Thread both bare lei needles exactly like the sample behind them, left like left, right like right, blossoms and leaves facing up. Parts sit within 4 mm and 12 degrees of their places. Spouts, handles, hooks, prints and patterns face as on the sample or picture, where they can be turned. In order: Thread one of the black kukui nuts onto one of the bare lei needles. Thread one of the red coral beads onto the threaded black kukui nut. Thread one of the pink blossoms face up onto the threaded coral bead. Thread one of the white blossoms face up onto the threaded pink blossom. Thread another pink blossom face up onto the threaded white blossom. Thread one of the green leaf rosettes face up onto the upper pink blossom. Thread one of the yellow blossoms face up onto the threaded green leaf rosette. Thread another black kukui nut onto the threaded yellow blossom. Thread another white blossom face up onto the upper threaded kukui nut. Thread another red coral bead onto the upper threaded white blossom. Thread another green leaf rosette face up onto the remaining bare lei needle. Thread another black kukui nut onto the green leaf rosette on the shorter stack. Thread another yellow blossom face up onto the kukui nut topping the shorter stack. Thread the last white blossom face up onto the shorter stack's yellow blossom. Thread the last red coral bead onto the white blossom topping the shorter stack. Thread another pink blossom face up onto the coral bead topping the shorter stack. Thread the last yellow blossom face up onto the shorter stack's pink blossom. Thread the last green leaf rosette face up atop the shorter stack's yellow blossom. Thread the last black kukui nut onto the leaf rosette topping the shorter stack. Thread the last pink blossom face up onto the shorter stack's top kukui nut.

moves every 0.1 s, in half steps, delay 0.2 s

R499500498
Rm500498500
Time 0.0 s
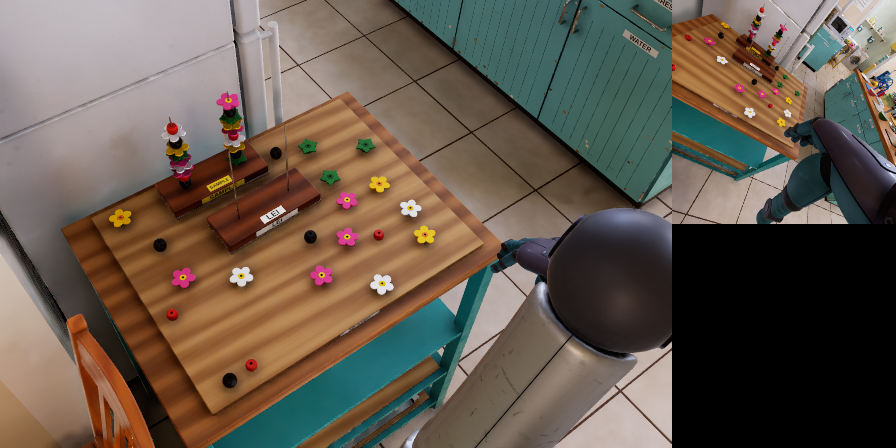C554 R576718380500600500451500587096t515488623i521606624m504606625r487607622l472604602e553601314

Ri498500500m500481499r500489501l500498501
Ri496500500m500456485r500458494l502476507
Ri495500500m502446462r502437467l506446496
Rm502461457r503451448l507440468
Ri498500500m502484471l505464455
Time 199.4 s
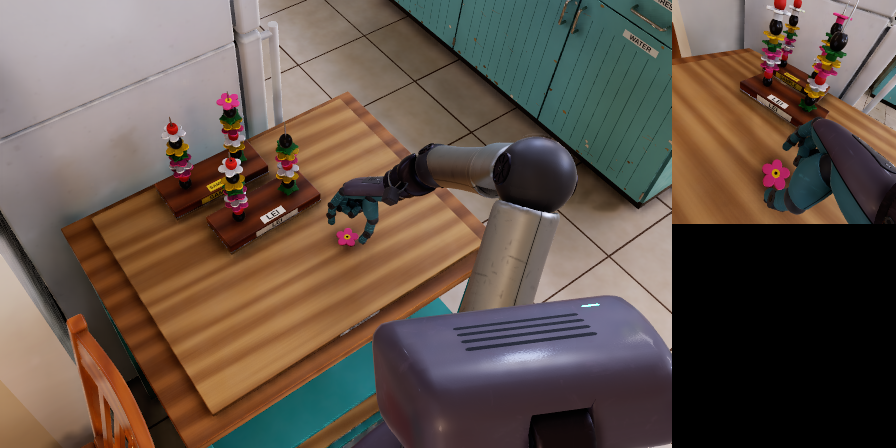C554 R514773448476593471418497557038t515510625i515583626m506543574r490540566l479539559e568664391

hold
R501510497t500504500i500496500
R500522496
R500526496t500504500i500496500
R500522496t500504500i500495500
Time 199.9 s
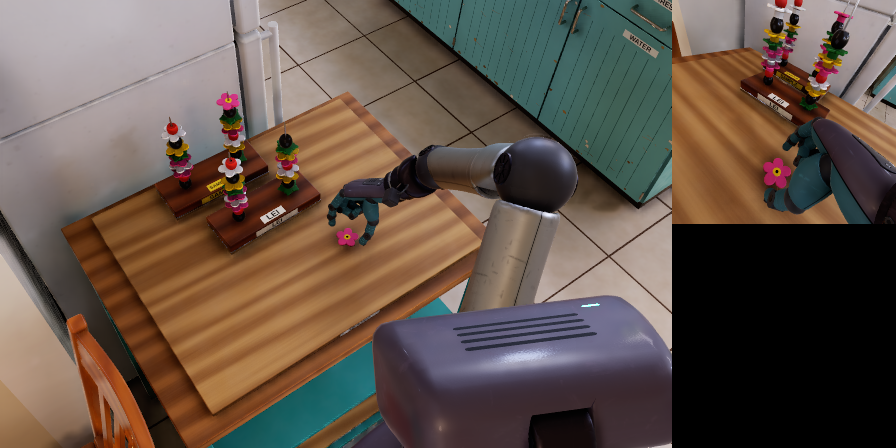C554 R514774448476593471418497557035t515512625i515581626m506543574r490540566l479539559e568665392

R501512497t500504500i500495500
Rt500504500i500494500
Rt500504500i500494500
Rt500504500i500493500
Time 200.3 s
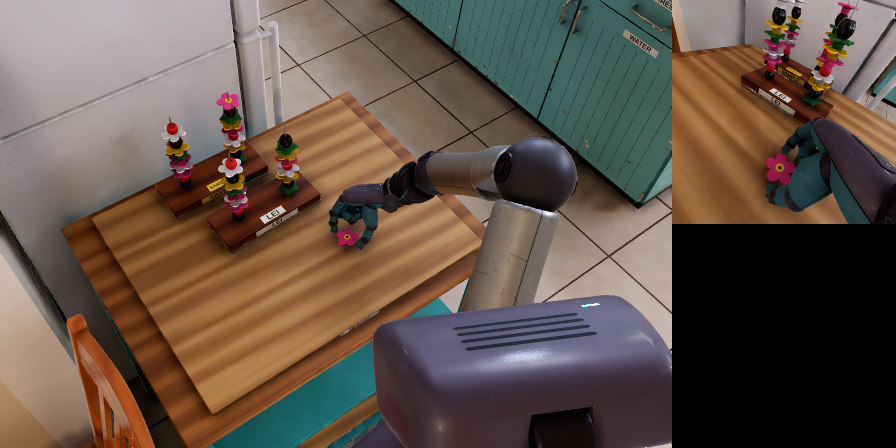C554 R514777448476593471418497557028t515517625i515575626m506543574r490540566l479539559e569667393

Rt500502499i500496499
Rt500506499i501493498m500500498r500500498l500500498
Rm500500497r500500497
R499498498t500508499m500500497r500500497l500500497
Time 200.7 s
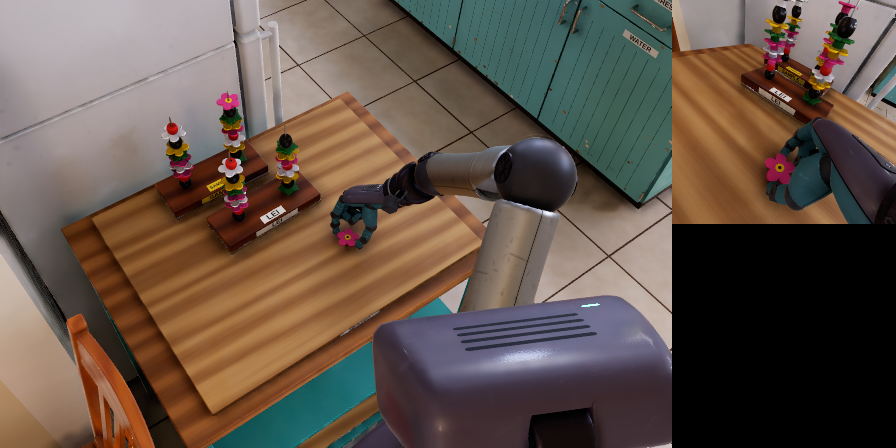C554 R514777448476593471418497557025t515518624i515571626m506543574r490540566l479539559e569667393

R496490500m500500497r500500497
R492480502t501507499m500500497r500500497l501501498
R483458506i500494499m500500497l500501498
R474436511
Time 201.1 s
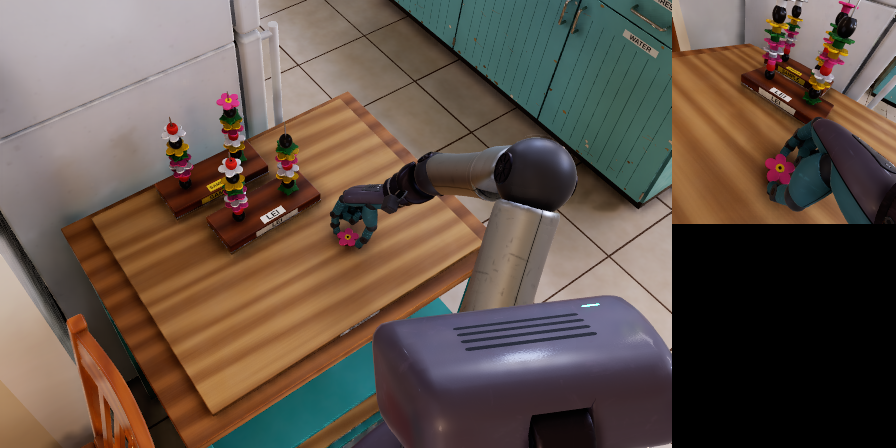C554 R513777448476593471418497557023t515519624i515571625m506543570r490540562l479539556e569666393

R463410516501502502500m500501498r500501498l500500499
R453390522
R446374524500504500500
R443364526500504500500
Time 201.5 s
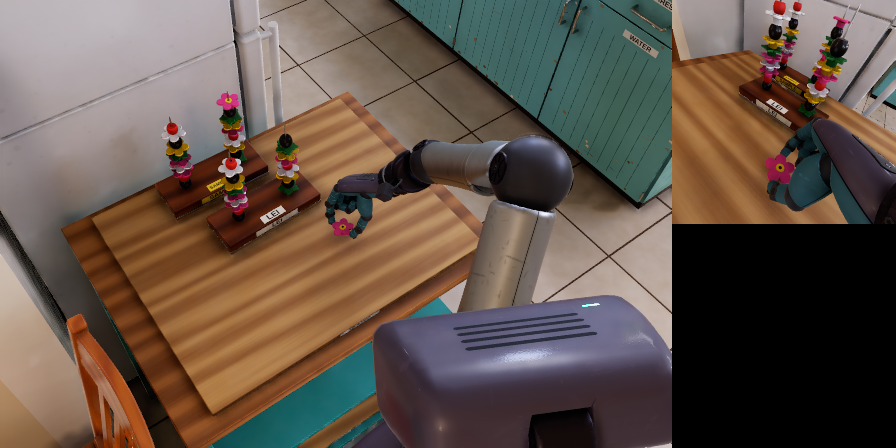C554 R509767450476593471418497558023t515520624i515570625m506544567r490541560l478540554e564661389

R441360527500504500500
R441360527500504500500
R438360529500504500500
R438364533500504500500
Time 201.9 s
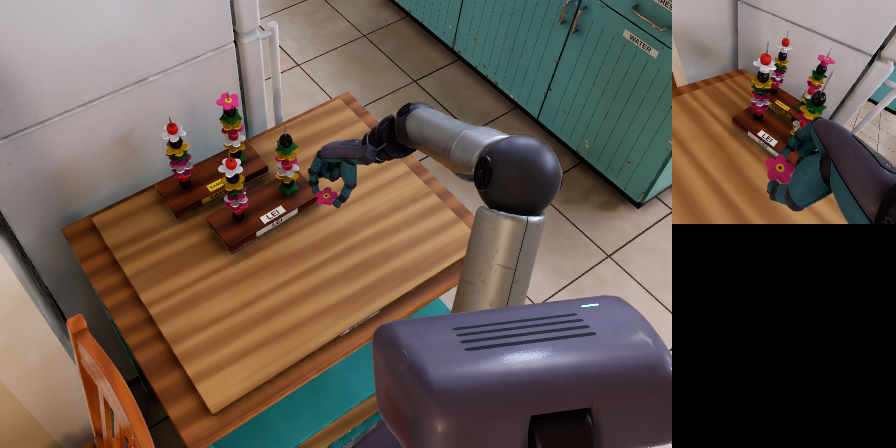C554 R500747454475593472420497560022t515520624i515570625m506544566r490541559l479540554e557654382

R438374548500506500500
R443388563500506500500
R451416573500506500500
R460444572501506502500
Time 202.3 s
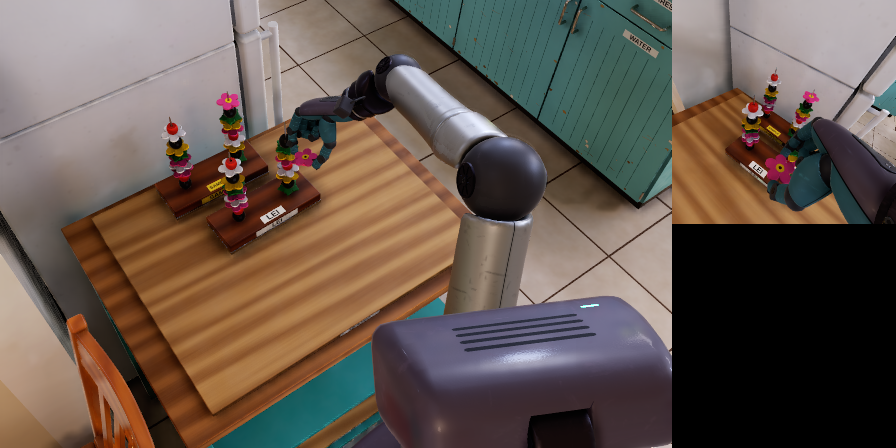C554 R491726461475593472421497562022t515520624i515570625m506544566r490541559l479540554e551653381

R472478557
R482500539
R492508521
hold
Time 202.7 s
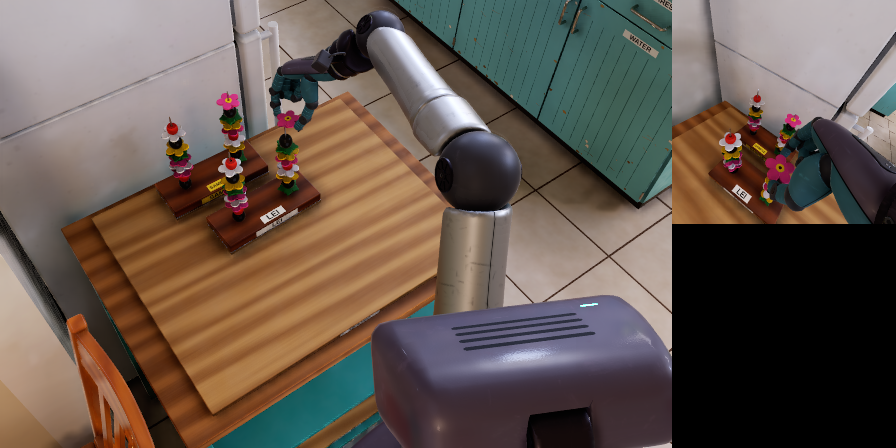C554 R484718471474593473423497564022t515520624i515570625m506544566r490541559l479540554e547658388

hold
hold
hold
hold
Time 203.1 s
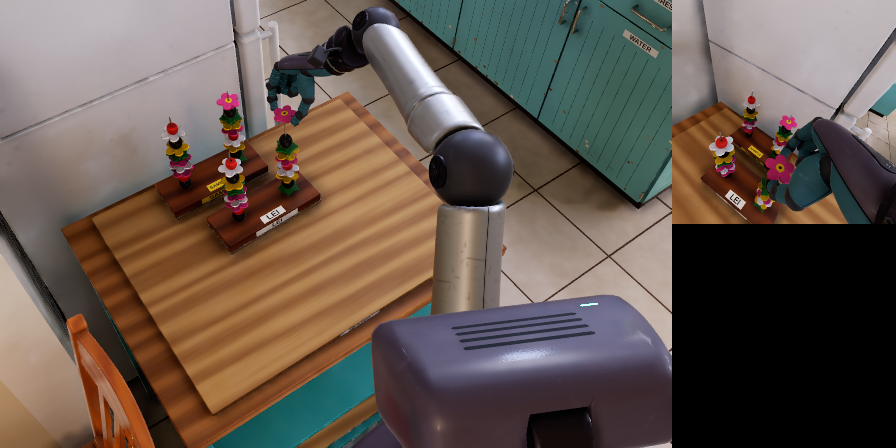C554 R483719474473593473423496564022t515520624i515570625m506544566r490541559l479540554e547659389

R499500498
R499504498
R499508498
R501510497
R501512497
R502510496
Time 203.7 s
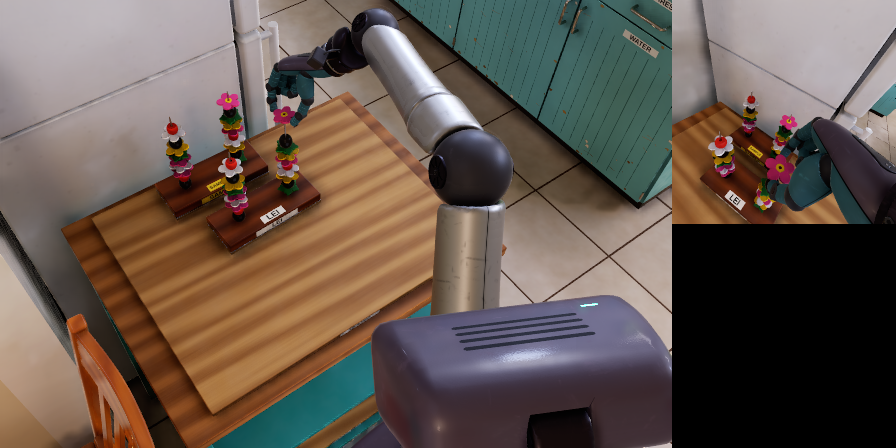C554 R483720474473593473423496564022t515520624i515570625m506544566r490541559l479540554e547659389

hold
hold
R502500499
hold
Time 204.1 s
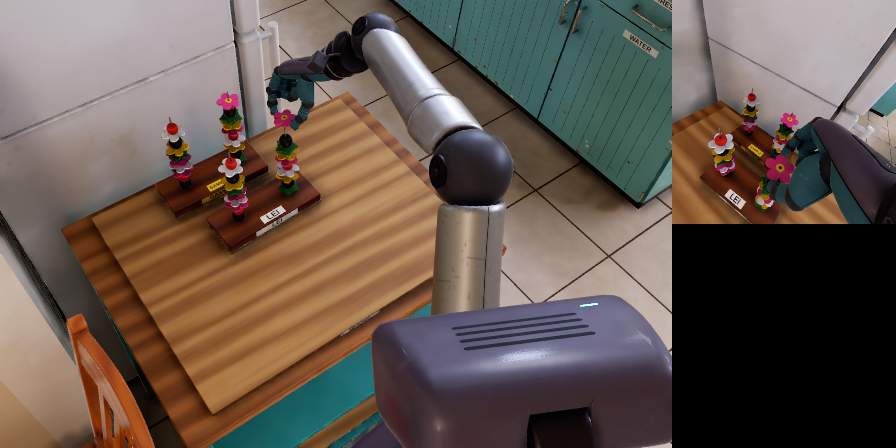C554 R483722474473593473423496564022t515520624i515570625m506544566r490541559l479540554e547660389

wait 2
R501520497
R501540497
R501550497
R501544497
R501530497
